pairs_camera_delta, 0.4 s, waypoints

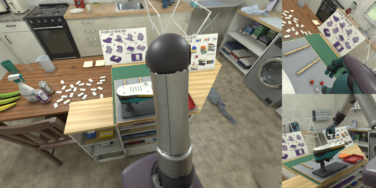R 106 -152 807, 0 66 75, -51 -65 57, 27, tips 15 26 124, 23 68 125, 6 68 125, -10 40 66, -21 39 59. Base. Camera 754, 0 -65 -76

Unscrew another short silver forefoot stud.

position x=-23 y=+12 z=-31 rotation rx=-0.3 ry=+30.5 rz=+34.9 grip=+1 thumb thumb_x=+0 thumb_y=+0 thumb_z=+0 index index_x=+0 index_y=+0 index_z=+0 middle middle_x=+0 middle_y=+0 middle_z=+0 ring ring_x=+0 ring_y=+0 ring_z=+0 little little_x=+0 little_y=+0 little_z=+0 | base forward=+0 left=+0 turn_left=+0.0
